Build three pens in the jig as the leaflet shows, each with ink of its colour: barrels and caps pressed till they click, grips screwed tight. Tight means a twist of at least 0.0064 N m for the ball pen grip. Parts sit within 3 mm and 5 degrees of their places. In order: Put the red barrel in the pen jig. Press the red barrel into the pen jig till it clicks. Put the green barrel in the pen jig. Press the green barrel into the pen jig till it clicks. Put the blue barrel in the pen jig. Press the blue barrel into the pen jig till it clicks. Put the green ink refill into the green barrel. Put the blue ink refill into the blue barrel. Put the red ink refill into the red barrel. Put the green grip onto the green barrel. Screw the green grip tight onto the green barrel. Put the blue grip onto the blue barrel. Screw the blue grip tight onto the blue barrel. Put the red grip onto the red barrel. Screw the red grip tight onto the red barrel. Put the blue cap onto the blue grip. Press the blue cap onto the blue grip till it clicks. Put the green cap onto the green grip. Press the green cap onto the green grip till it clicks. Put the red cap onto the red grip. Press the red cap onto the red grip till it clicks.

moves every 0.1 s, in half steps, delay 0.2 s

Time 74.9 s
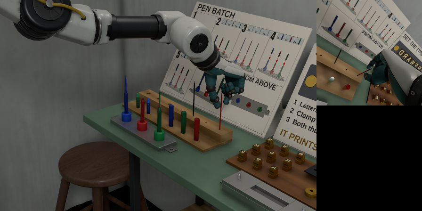C524 R540616525507600505580491560005t515532624i516561625m506544574r490540566l479539560e443552484

Rt500505499
Ri501498499
Rt501505498i501498499
Rt501505498i501498499
Rt501505498i501498499
Rt501504498i501498499
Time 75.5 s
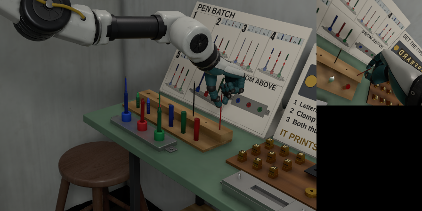C524 R540616524507600505580491560000t516538622i517558624m506544574r490540566l479539560e443552484

Rt501504498i501498499
Rt500504499
Rt500502499
hold
hold
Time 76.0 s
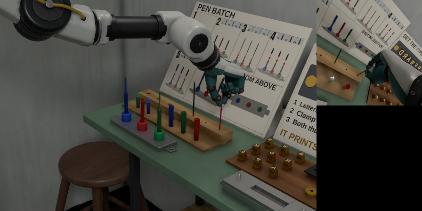C524 R540616524507600505580491560000t516542621i518558623m506544574r490540566l479539560e443552484

hold
hold
R495494497
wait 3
R496466500
R496436500
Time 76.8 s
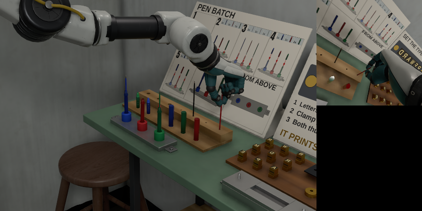C524 R540616524507600505580491560000t516542620i518557623m506544574r490540566l479539560e443552483

R494416499500498500500
R486418502498498504500
R463438514493500510500
R436458528487500518500
R404476541480498528500
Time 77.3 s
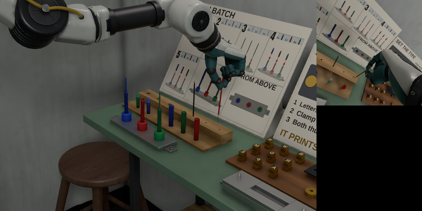C524 R539604524507600505579492560000t516542620i518557623m506544574r490540566l479539560e443553477

R384476550476498533500
R371480555472498537500
R376480553472498537500
R396482544477496531500
R423484533483498523500
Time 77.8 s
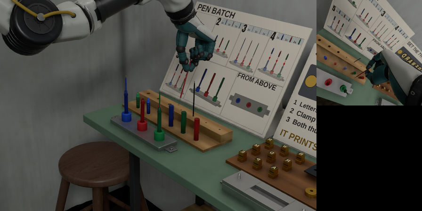C524 R516597533486598489578518560000t516542620i518557623m506544574r490540566l479539560e438558480

R457490517489498515500
R481494507
hold
hold
hold
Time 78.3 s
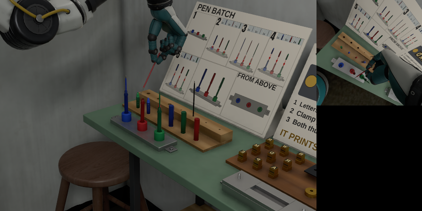C524 R500594539470592476572539557000t516542620i518557623m506544574r490540566l479539560e435559491

hold
hold
R497498501
hold
hold
R497496501
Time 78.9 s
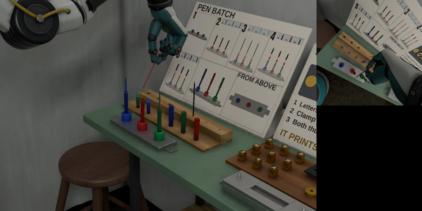C524 R500594539469592476572539557000t516542620i518557623m506544574r490540566l479539560e435559491

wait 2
R503504508
R508512517
R508512517
R503508508
R500502500
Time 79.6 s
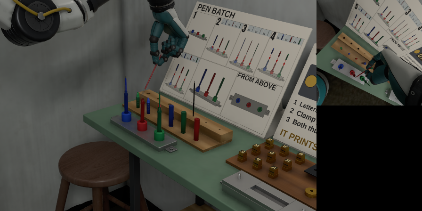C524 R501596541469592476572539557000t516542620i518558623m506544574r490540566l479539560e435558494

R498504499
R498504499
R499506502
hold
hold
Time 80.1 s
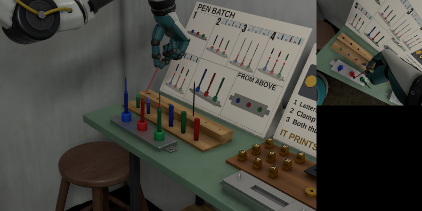C524 R502598542469592476572539557000t516542620i518557623m506544574r490540566l479539560e435558495

hold
hold
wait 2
R491492491506500492500
R483486483512500484500
R473484477517500477500
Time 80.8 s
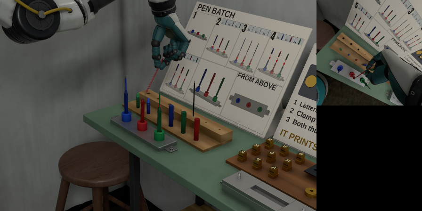C524 R502599542469592476572539557000t516542620i518558623m506544574r490540566l479539560e435558495

R468482474521500474500
R465486475521500474500
R465490475521500474500
R466500478520500476500
R471504482518500480500
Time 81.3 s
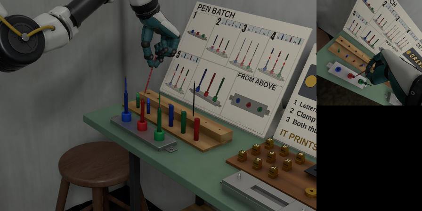C524 R497596538487598489577517561000t516542620i518557623m506544574r490540566l479539560e429566476

R481504489510500487500
hold
hold
hold
hold
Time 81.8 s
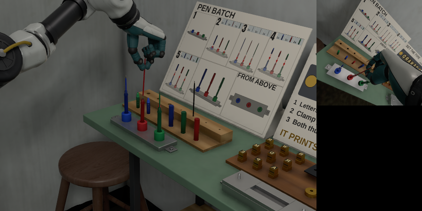C524 R493597534501600500578499562000t516542620i518557623m506544574r490540566l479539560e423569459

hold
R500498500
hold
hold
hold
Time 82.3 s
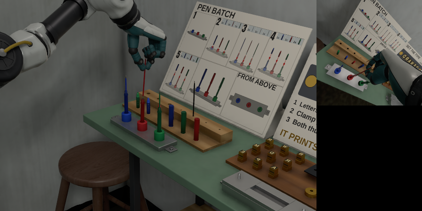C524 R493597534501600500578499562000t516542620i518557623m506544574r490540566l479539560e423569459

R491514496504500495500
R485534493506500492500
R486554491505500494500
R492556498
R496554500
R496548503
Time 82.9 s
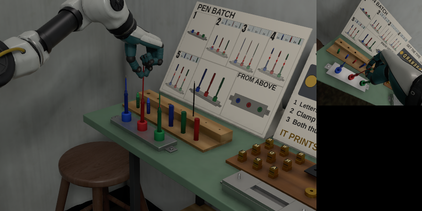C524 R492603533504600503578495562000t516542620i518557623m506544574r490540566l479539560e419571457

R497534501
R497522501
hold
hold
hold
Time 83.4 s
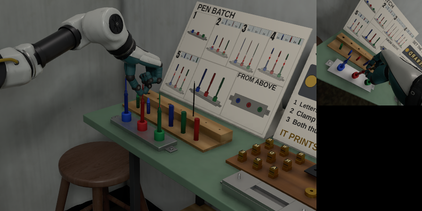C524 R491614533504600503578495562000t516542620i518557623m506544574r490540566l479539560e415574459

hold
Rt500497500i499501500
hold
Rt501497501
Rt500496501i500501500
hold
Rt499496501i500501500
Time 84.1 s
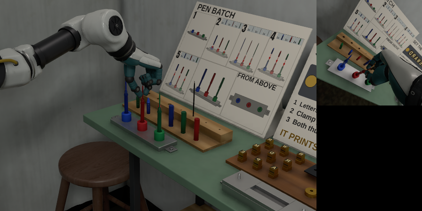C524 R491614533504600503578495562000t516539621i518558623m506544574r490540566l479539560e415574459

Rt499496501i500502501
Ri500502501
Rt499497501i500502501
Ri500502501
Ri500502501
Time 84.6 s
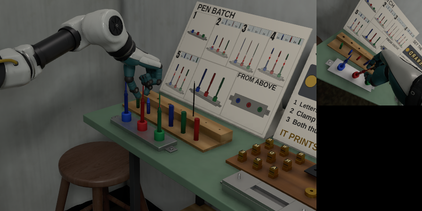C524 R491614533504600503578495562004t515533622i518561624m506544574r490540566l479539560e415574459

Rt500498500
Ri501501500
R497488501t500499501i497501500
R497470501t501501501i498499500m500500498r500500498l500500498
R498452504t500498501i497502500m499500500r500501500l500499500
R498444510t501501500i500498499m500500498r500500499l500500499
R496448518501500498500t500501500i500499500m500500501r500500501l500500501
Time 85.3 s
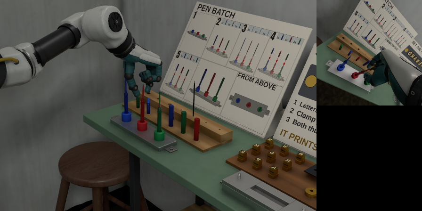C524 R491611533504600503578495562008t515531624i516563625m506544573r490540565l479539559e415574458

R494462526t500503500i500498500m500500499r500500499l500501499
R494476526501500498500t500502500m500500498r500500498l500500498
R496486518i500498500m500500497r500500497l500500498
Ri500499500m500500501r500500501l500500501
Rt500501500i500499500m500500501r500500501l501500501
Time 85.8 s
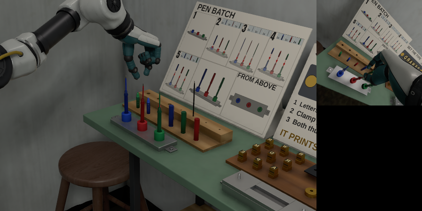C524 R491602538505600504578493562005t515532624i516561625m506544572r490540564l479539558e417573461

Rm500500503r500500502l501500502
Rt500499501i500502501r500500502l500500501
Rt499494502i500506502m500500503l500500501
Rt499481503i500515503m499501519r500500501
Rt500472501i503533501m498528544
Rt501465498i506535498m499552547
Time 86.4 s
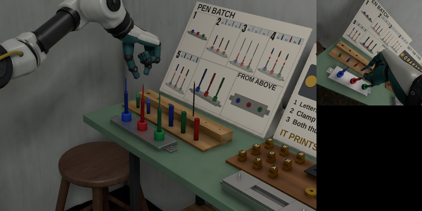C524 R491602538506600504578493562007t515531625i516563626m506543574r490540566l479539559e417573462

Rt501472496i506521498m501559530
Rt500483497i505513497
Ri503505499
Rt500497500i502504499m501506500
Ri501503499m500503500
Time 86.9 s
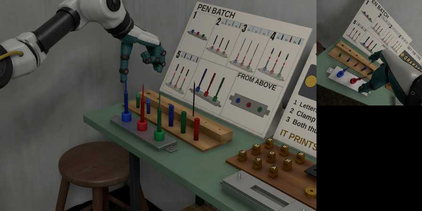C524 R491602538506600504578493562094t515491624i522600626m506600626r490540566l479539559e417573462

hold
R498494504t500505502i500494501m500494500
R497478512500496500500t500512501i500485501m500488500
R495464524500492500500t500512501i500486501m500488500
R494470546501484498500t500511500i500489500m500489500
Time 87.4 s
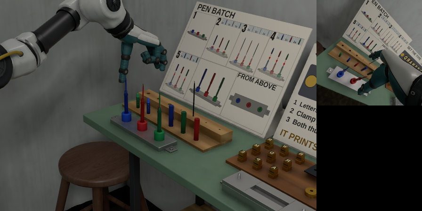C524 R491602538506600504578493562096t515489623i524604625m506605625r490540566l479539559e417573462

R490492564500476500500i500489500m500488500
R490508575500472500500t500505499i500489500m500488500
R491512575500474500500t500510500i500489500m500488500
R491514571500474500500t500512500i500489500m500488500
R491516571500474500500t500510500i500488500m500488500
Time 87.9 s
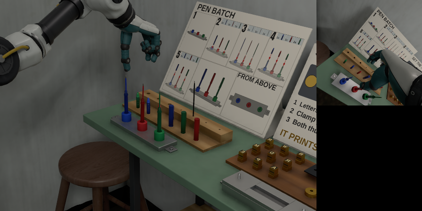C524 R489598550505600505568493573065t515504624i524582626m506585625r490540566l479539559e418574474

R491524566501476498500t500510500i500487500m500488500
R492534560501480498500t500510500i500493500m500489500
R491548547502482501500t500510500i500495500m500494500
R493556534502486501500t500508500m500499500
R496566518t500503499i500497499m500497499r500500499l500500499
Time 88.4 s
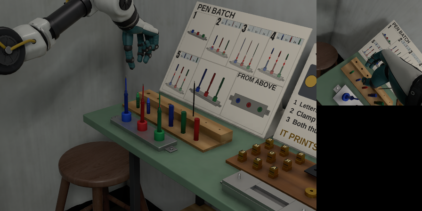C524 R488605566504600506552493585032t515520625i524565626m506567626r490540566l479539559e417573490

R496568509501498498500t500505500i500500499m500499500r499500500l501500500
R497562501t500504499i500499499m500497499r500500499
R498552499i500499500r500500498l500500499
R498528499i500500501r501500500l500500501
Rt500502500i500499500r500500499l500500499
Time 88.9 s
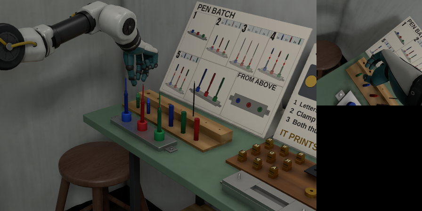C524 R487621571503600506547493588019t515529624i524563625m506563625r490540566l479539559e415572495

Rt500501500r500500501l500500501
Rt499500501i500501500m500501501
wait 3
R496496500
hold
hold
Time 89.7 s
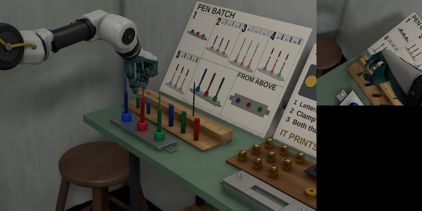C524 R487625571504600506547493588018t515530625i524563625m506563626r490540566l478539560e415572495

hold
R498512499
R497528496
R496542498
R498542499
R498528499
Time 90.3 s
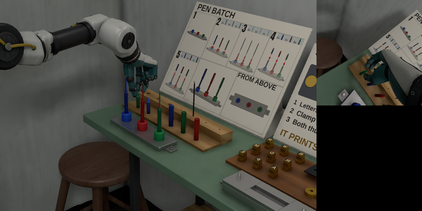C524 R487628571503600506547493588018t515530625i524563625m506563626r490540566l478539560e414572496

hold
hold
hold
Rt500506500i500495500m500494500
hold
Rt500506500i500494500m500494500
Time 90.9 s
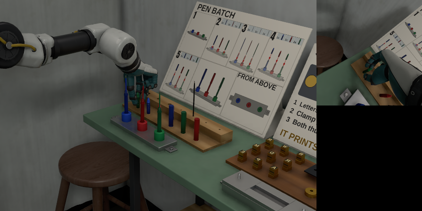C524 R487634571504600506547493588018t515530625i524563625m506563626r490540566l478539560e414572497

Rt500506500i500494500m500494500
Rt500506500i500494500m500494500
Rt500506500i500494500m500494500
Rt501505498i499497499m500498499
Rt501508497i499497498m500498498r500500498l500500498
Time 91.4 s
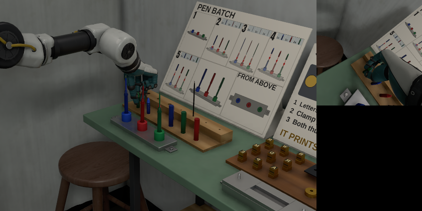C524 R487634571504600506547493588002t515538625i524556626m506554626r490540566l478539560e414572497

R498492499r500500497l501500497
R499470497500498500500
R501444489500492500500t501506498i499496499r500500497l501501497
R508430464500476500500
R517432435500458500500
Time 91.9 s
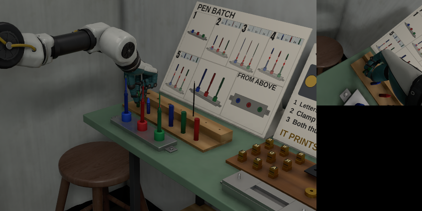C524 R487632571503600506547493588000t515540625i524555626m506554626r490540563l479539557e414572496

R529432405500440500500i498495498r500501498l500501498
R534430385499424502500
R536428376499418502500
R536426376500416500500
R535428377502416501500
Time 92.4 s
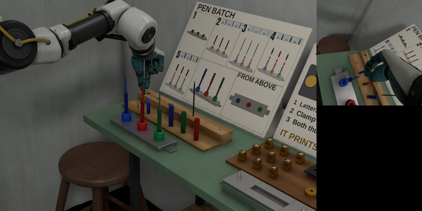C524 R492617554502600507511493599000t515539625i524555626m506553625r490541560l479541554e428567479

R533430383501418503500
R526440402501432503500
R519454427499450502500
R509474458499472502500
hold
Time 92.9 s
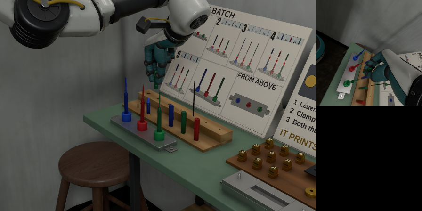C524 R501601526497600506448493585000t515539625i524555626m506553625r491541560l479541554e446549471

hold
hold
R495508497
R495522497
R495528497
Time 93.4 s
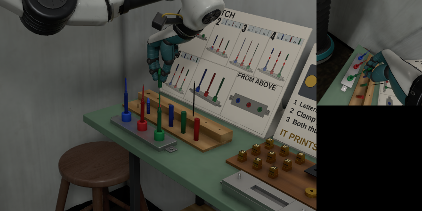C524 R502598521496600506438493578000t515539625i524555626m506553625r491541560l479541554e448545474

R496522500496500498500
R492512503487500490500
R490504507476500480500
R487498509470500475500
R487496509470500475500
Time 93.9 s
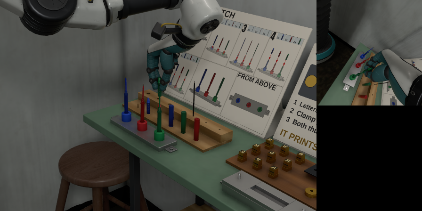C524 R502604521497600503438496578000t515539625i524555626m506553625r491541560l479541554e447547476

R491500505479500484500
R497504501
R499508497
R499510497502500501500
R500514496514500509500
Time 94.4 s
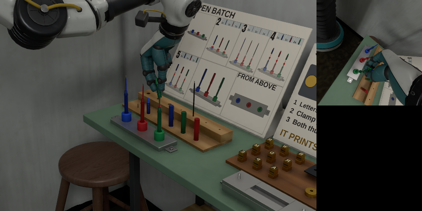C524 R501605522513598484439521577000t515539625i524555626m506553625r491541560l479541554e442553477

R502516492525500518500
R505516489531500523500
R504512491531500523500
R500510496521500516500
R496506498
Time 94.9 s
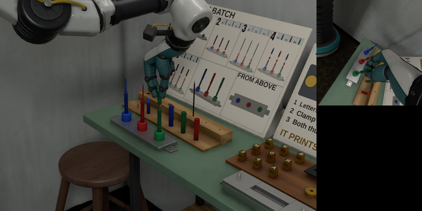C524 R502609521503600496438505578000t515539625i524555626m506553625r491541560l479541554e445550477

R494504499
R494502499
hold
hold
hold
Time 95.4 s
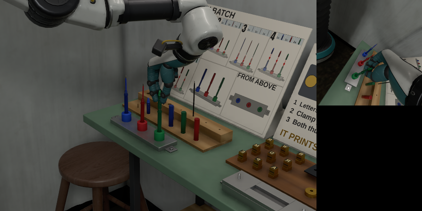C524 R502612521496600505438493578000t515539625i524555626m506553625r491541560l479541554e448544483

R495498496500518500500
R495498496500534500500i500497499r499501499
R494498495500546500500
R493498497501546498500
R493498497500546500500
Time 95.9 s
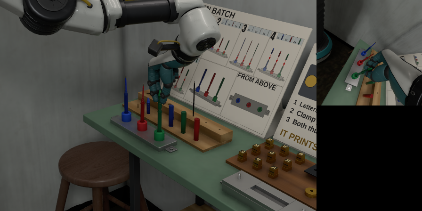C524 R502612521496600506446493584000t515539625i524555626m506553625r490541559l479541554e446548476

R495498497500554500500
R494500499500570500500
R494500499501580498500
R492498498503584499500
R493498501502580501500
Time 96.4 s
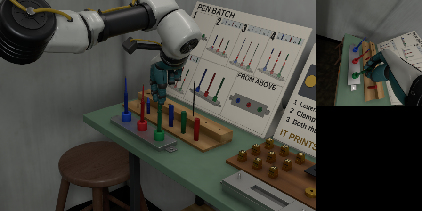C524 R502612520499600506487494599000t515539624i525555626m506553625r490542559l479541554e440553455

R492500503502578501500
R493498506501578498500
R493498506501582498500
R494498504501584498500
R496498505500588500500
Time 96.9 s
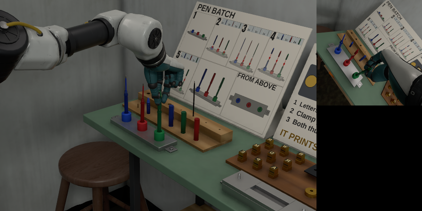C524 R501612520503600506551494586000t515540624i525555626m506553625r490542559l479541554e430557441

R496498505500600500500i498496498
R497500505500610500500
R497500505499620497500
R497498505498626499500
R497498507498630499500
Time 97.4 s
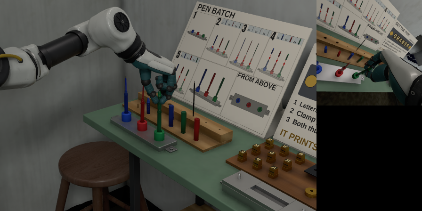C524 R501612520506600503596494526000t515540624i524556625m506553625r490542559l479541554e418572455

R499498506498628499500
R499498506498624499500
R500498504498620499500
R499496502497604501500
R499496502497584501500
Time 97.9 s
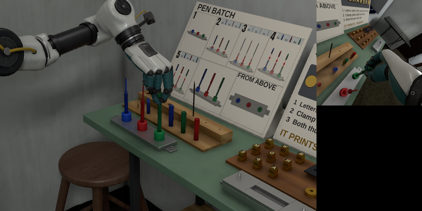C524 R501612521505600496571494430000t515540624i524556625m506553625r490542559l479541554e418572490

R498498499500570500500
R498496499500562500500
R496496498500542500500
hold
R496498498500504500500
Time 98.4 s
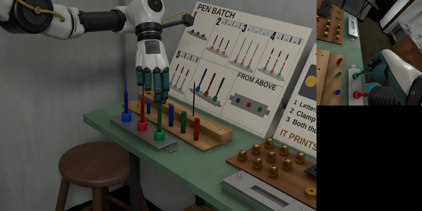C524 R501613521501600494508493401000t515540624i524556625m506553625r490542559l479541554e430555510

hold
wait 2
Rt501505498i500497499m500499499
Rt500502500i500499500m500499500
Rt500499500i500501500m500501500
Rt500497500i500503500m500503500
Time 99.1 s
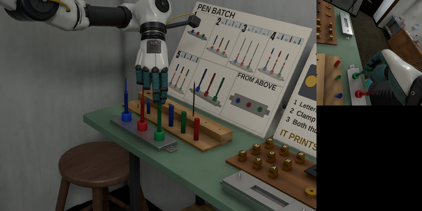C524 R501613521500600493499493400000t515539624i524556625m506553625r490542559l479541554e432551512

Rt500495500i500505500m500505500
Rt500494500i500506500m500508500r500500502l500499502
Ri500503500l500499504
Rt500498500m500503500l500499504
R496494500500498500500i500499500r500500502l501498503
R496494498503480499500r500500502l501499502
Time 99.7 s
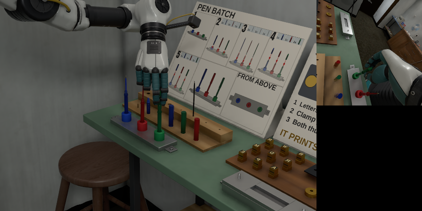C524 R501613521500600493500493400013t514533625i524562625m506561625r490542560l478540555e432551512

R496496498504458500500r500500502
R495498496506444501500r500500502l500500501
R496494498506438501500r500500502l500500501
R497496496508422502500
R497496496509402504500
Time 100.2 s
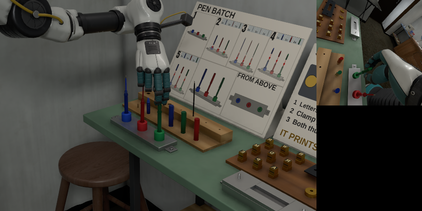C524 R501613521501600496522496403014t515532625i524561625m506561625r490541563l479539559e427560505

R498498495509390509500r500499501
R497496496508384511500
R499496497507382512500r500499501
R500496500506380511500
R501496503503380512500
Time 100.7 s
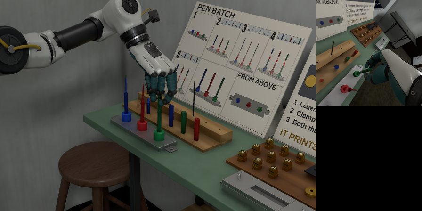C524 R501613521496600502585505448014t515533625i524561625m506561625r490541565l478539560e419573482

R499496502500382513500
R501496503498384514500
R501496503494386513500
R500496504493392510500
R500496504492394507500
